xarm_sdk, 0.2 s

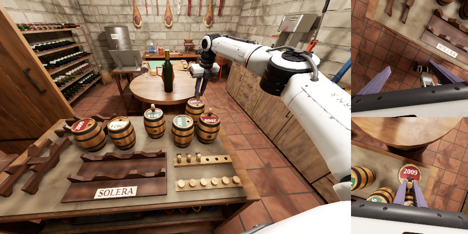R 678 -352 244, 20 -2 -98, -11 -99 0, 19. L 320 390 271, 0 0 -100, 34 -94 0, 128. Base. Head -19 39. Camera 151 -28 560, 74 -25 -63, -33 -94 0
right.set_servo_cartesian([678.4, -351.8, 243.9, 179.9, -11.6, -6.0])
right.set_gripper_position(129)
left.set_servo_cartesian([319.6, 389.6, 270.5, -179.9, 0.0, 20.1])
left.set_gripper_position(850)
base.move(0.0, 0.0, 0.0)
head.move(-19.1, 38.8)

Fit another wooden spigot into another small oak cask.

right.set_servo_cartesian([678.3, -352.7, 243.9, 180.0, -11.7, -6.1])
right.set_gripper_position(3)
left.set_servo_cartesian([319.9, 389.8, 270.2, -179.9, 0.1, 20.1])
